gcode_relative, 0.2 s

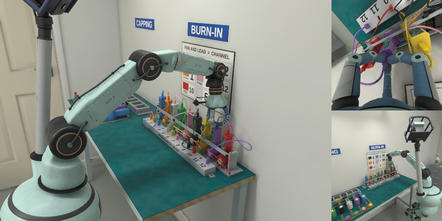R 607 -18 172, -3 -17 -98, 86 50 -11, 8, tips 0 -13 133, 9 5 129, -11 9 133. Base. Camera -126 -873 683, 45 82 -37, 88 -48 -1

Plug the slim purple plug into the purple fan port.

G91 G1 X0.1 Y0.4 Z-0.2 A0.0 B0.0 C0.0 S0.1
M100 (thumb) 0.0 1.9 -1.1
M100 (index) -1.9 -1.1 -0.9
M100 (middle) 1.9 -1.2 -1.3
